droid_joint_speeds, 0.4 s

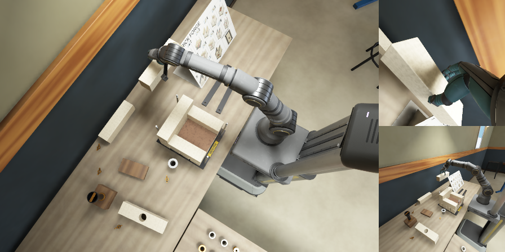R joints -17 32 -11 55 -14 59 10, 631 58 354, 0 -23 -97, 100 -2 0, 51, tips 13 9 105, 18 72 105, 3 73 105. Torso joints 581. Base. Camera 256 450 1243, 14 -23 -96, -86 -51 0

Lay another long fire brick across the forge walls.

[0.00, 0.00, 0.00, 0.00, 0.00, 0.00, 0.00, 0.55, 0.000, 0.000, 0.000, 0.000, 0.000, 0.000, 0.000, 0.000, 0.000, 0.000, -0.158, 0.235, -0.003]
